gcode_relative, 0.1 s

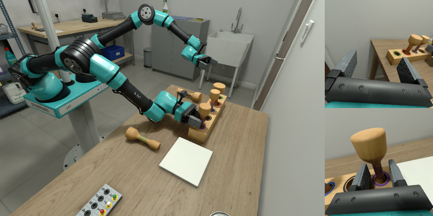R 916 -101 86, 98 -19 -7, -19 -98 0, 45. L 844 363 159, 89 -44 -9, -44 -90 0, 94. Camera 980 -654 524, -33 74 -59, 90 42 4

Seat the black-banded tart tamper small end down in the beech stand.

T1 G91 G1 X-13.3 Y3.0 Z0.3
